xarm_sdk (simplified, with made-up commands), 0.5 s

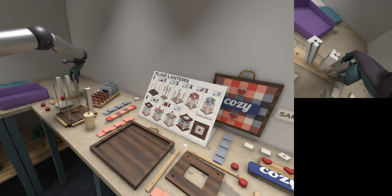R 609 458 122, 0 0 -100, -13 99 0, 40, tips 15 20 125, 24 74 125, 6 75 125, -10 40 66, -21 39 59. Base. Camera 239 -646 466, 67 62 -41, 69 -72 4
arm.set_servo_cartesian([608.9, 458.2, 122.5, -179.8, 0.2, -172.7])
arm.set_gripper_position(352)
arm.move_thumb(15.3, 19.5, 124.7)
arm.move_index(23.7, 74.1, 125.0)
arm.move_middle(6.1, 74.6, 125.3)
arm.move_ring(-9.8, 40.1, 66.0)
arm.move_little(-21.4, 39.3, 59.2)
base.move(0.0, 0.0, 0.0)

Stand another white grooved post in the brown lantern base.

arm.set_servo_cartesian([609.2, 457.8, 122.2, -179.8, 0.2, -172.7])
arm.set_gripper_position(245)
arm.move_thumb(15.4, 26.7, 124.7)
arm.move_index(23.7, 68.4, 125.3)
arm.move_middle(6.1, 68.5, 125.4)
arm.move_ring(-9.8, 40.4, 65.8)
arm.move_little(-21.4, 39.4, 59.0)
base.move(0.0, 0.1, 0.0)
